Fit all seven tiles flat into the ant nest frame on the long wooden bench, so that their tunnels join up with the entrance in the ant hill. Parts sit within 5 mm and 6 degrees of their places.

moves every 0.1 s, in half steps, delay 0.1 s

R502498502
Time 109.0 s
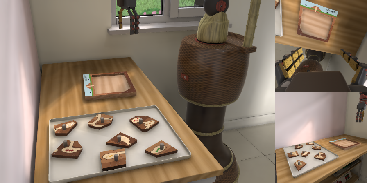C526 R489583592501600500449500586132e570448606

B502504500
B508513500
R502496498 B515526500
B522538500
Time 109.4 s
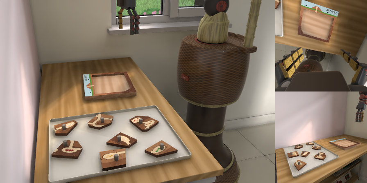C526 R489583588501600500449501586132e569448600

B528548500
B532554500
B533556501
B531554501
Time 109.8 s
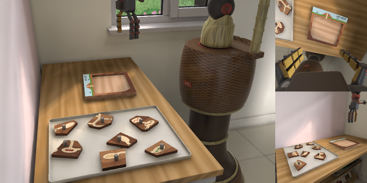C526 R489583562501600501449500586132e570448576

B528549500
B523540500
B516528500
B509514500
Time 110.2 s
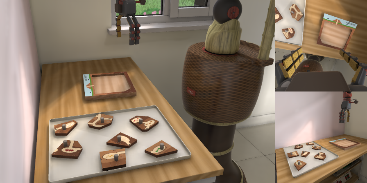C526 R490583542501600501449500586132e570448557

hold
hold
hold
hold
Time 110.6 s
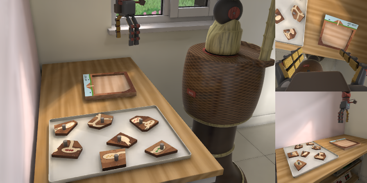C526 R489583543501600500449500586132e570448556

hold
hold
hold
hold
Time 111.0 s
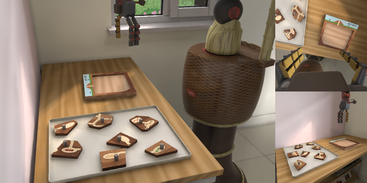C526 R489583542501600500449500586132e570448556

R503500493500500500460
R501504482500500500460
R500510460500498500460
R499514441
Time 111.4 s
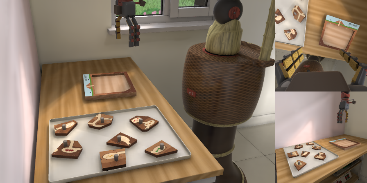C526 R489584538501600501449500586132e568449554

R502520419500496500500
R502526405498496500460
R502530393498494500460
R501534389498494502460
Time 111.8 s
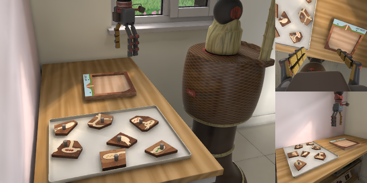C526 R489590520501600501446500584108e563452547

R503536386498494502460
R501538387496494501460
R501538387496494501460
R501540389496494501460
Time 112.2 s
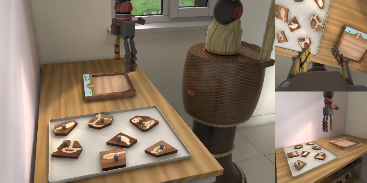C526 R488598497501600501443499582072e557458535

R501542389498494500460
R500544391498494500500
R500548393496494501500
R500550395496494501500
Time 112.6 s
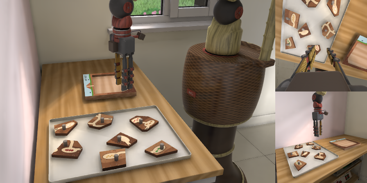C526 R488607474501600501440499580035e550467521

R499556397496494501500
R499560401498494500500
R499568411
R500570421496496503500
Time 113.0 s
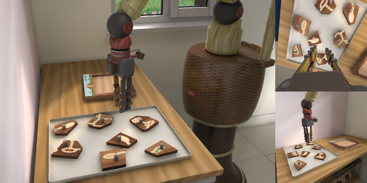C526 R488620454501600502437499578032e545479506

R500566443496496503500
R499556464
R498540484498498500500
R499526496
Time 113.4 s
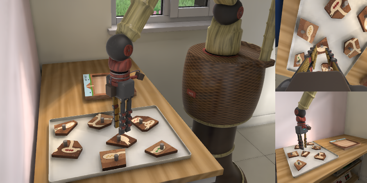C526 R488632445500600501435499576032e542490499

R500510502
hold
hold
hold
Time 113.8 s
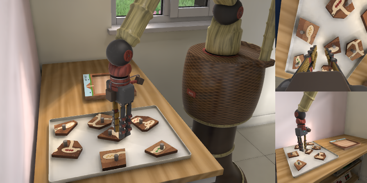C526 R488634445500600500435500576032e541490498

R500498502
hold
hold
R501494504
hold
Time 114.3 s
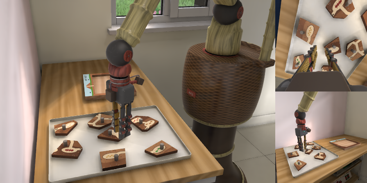C526 R488634445500600500435500576032e541491498

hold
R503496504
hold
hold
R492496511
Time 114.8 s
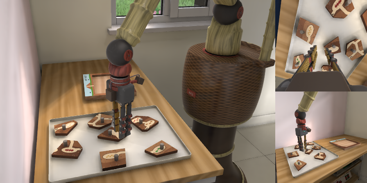C526 R488634445500600500435500576032e541490498

R479496521
R461496536
R452496546
R456502543
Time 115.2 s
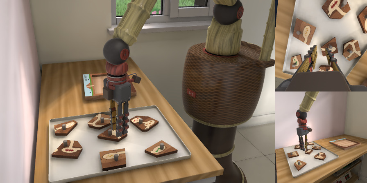C526 R483634449500600500435500576032e538491502

R470506531
R488506516
R497500507
hold
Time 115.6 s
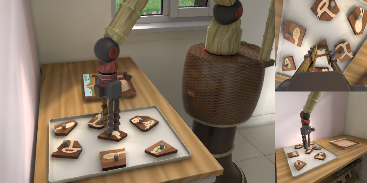C526 R477635454500600500435500576032e535492503

hold
hold
R500508502
R500518502500500500476
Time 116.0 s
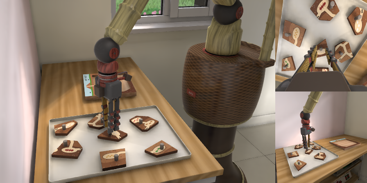C526 R477636454500600500435500576032e535492503

R500524502
R500518502
R501510504
hold
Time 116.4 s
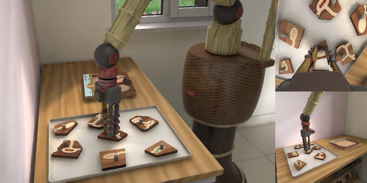C526 R477640454500600501435500576026e534495502

hold
R502496502498500500485
hold
R500494502
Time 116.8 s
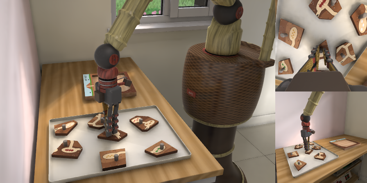C526 R477640454500600500435500576012e534495502

R501482504
R501466504
R501444508
R501430518500502500500
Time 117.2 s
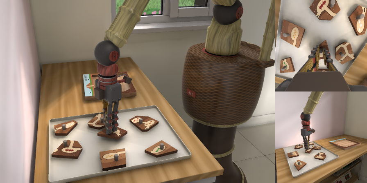C526 R477635455500600500435500576012e535491504

R500434538500504500500
R499450563502508500500
R497474589502510500500
R494488608500512500500
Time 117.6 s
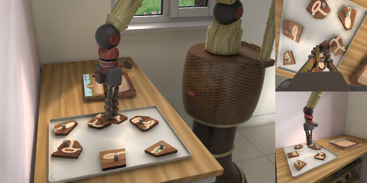C526 R477625466499600500439500579012e538482512

R496498620500514498500
R496496622500518500500
R498496624502518500500
R498496624502518500500
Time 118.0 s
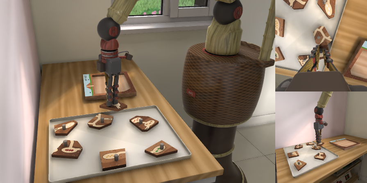C526 R476625490500600499448501585012e538477525

R496498624502518500500
R496498624502518500500
R496496622502518500500
R496496622502520500500
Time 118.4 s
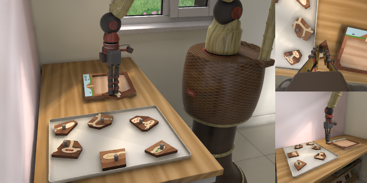C526 R476625514500600499459501591012e537473537

R496496624502520500500
R496498624502518500500
R496498622502518500500
R496496622502518502500
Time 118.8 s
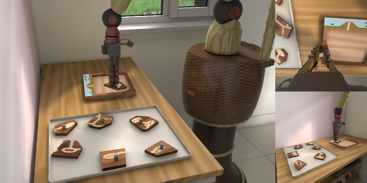C526 R475625539500600499472501596012e536471550

R496496622502518502500
R498498622502518500500
R498498622502520500500
R496496622502520500500
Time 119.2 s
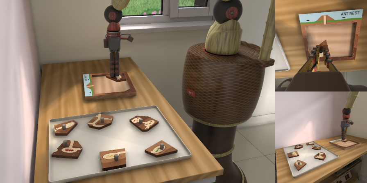C526 R474625563500600499484501599012e536471563

R498496620502518500500
R497498614502516500500
R498504597504514499500
R497512577504512501500
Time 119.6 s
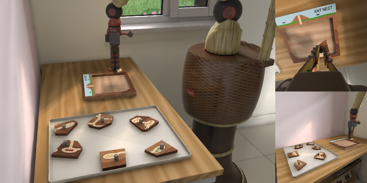C526 R473626586500600499496501600012e535472575

R499522549502508502500
R502530526502506500500
R501526508
R500520502
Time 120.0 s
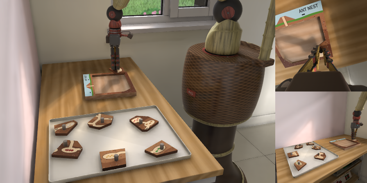C526 R473632593501600500501500600012e532476579

hold
hold
R502494500
hold
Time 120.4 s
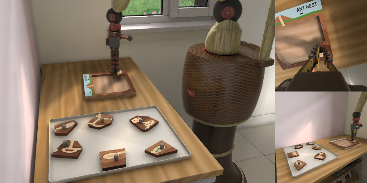C526 R473633593500600500501500600012e531477579

hold
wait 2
R504494497
hold
R504496497
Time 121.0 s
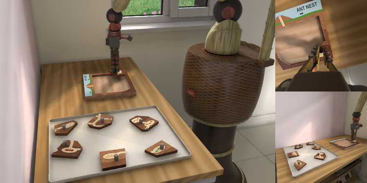C526 R473633593500600500501500600012e532477579

hold
hold
hold
R506498497500502500500
R507502493
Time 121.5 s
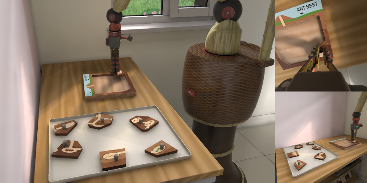C526 R473633593500600500501500600012e531477579

R509504493
R507504495
R506506497
R504508499
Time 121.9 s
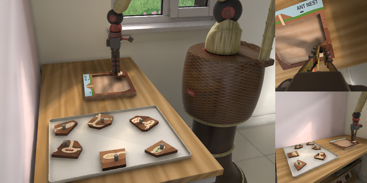C526 R474634592500600500502500600012e531478578

R504512501
R505512503
R507510503
R504506501500502502519
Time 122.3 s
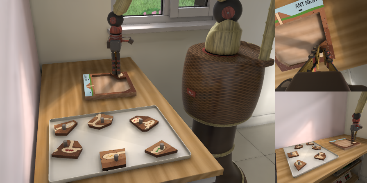C526 R474637592500600500502500600012e530480579

hold
hold
hold
R502498500
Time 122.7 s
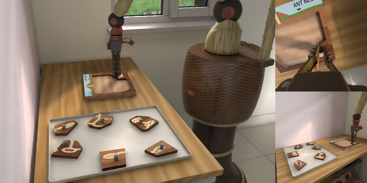C526 R475638592500600500502500600020e530480579

hold
R502494500
R502486500
R504474499
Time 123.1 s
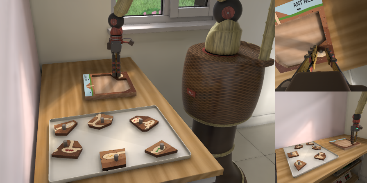C526 R475638592500600500502500600031e530480579

R505460493
R508452485500498500500
R513454464
R520466442
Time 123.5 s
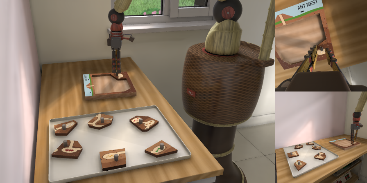C526 R475631590500600500502500600031e535474576

R528482417500498498500
R534492400498496500500
R538498387498496500500
R537496385498496500500
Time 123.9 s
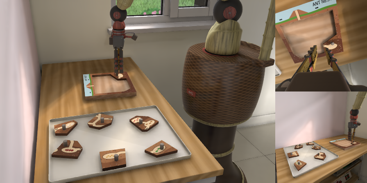C526 R481628573500600500500500600031e538470566

R539496383498496500500
R539496383498494500500
R539498383
R537498383498496498500
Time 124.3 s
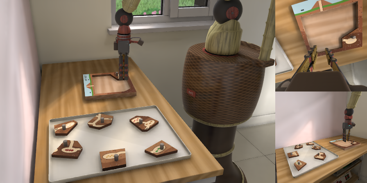C526 R488628550499600501497499600031e542468554

R539498383498494498500
R539496383
R537496383498494500500
R537496383
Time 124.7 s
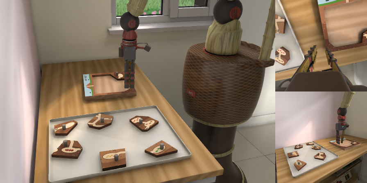C526 R495628527500600501494499600031e546468541

R537496383496496501500
R537496383496496499500
R537496383498494498500
R537498385498494498500
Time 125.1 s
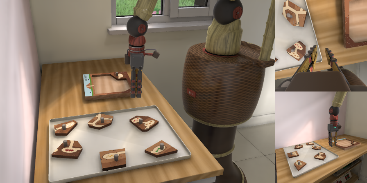C526 R503628503500600501491499600031e550469528

R537498385
R537498385496496499500
R535496383496494501500
R535496385
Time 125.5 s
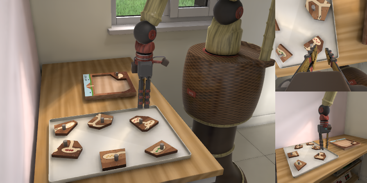C526 R510628480500600501487499599031e554471516

R535500385498496498500
R537506385498496498500
R537514385498496498500
R536518387498496500500
